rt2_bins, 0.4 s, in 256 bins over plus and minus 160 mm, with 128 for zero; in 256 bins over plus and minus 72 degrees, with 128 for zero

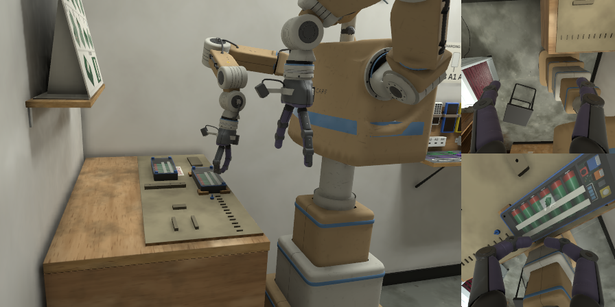R 330 -149 56, 14 5 -99, -56 -82 -12, 17, tips 0 -17 130, 0 17 131. L 279 255 232, 0 0 -100, 0 -100 0, 126, tips 0 75 146, 0 -74 147. Base. Camera 608 942 413, -26 -93 -25, -96 26 4

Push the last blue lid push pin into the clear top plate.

0 129 99 128 137 137 77 221 128 128 128 128 128 128 128 128 128 128 128 128 0 128 128 128 128 128 128 128 128 128
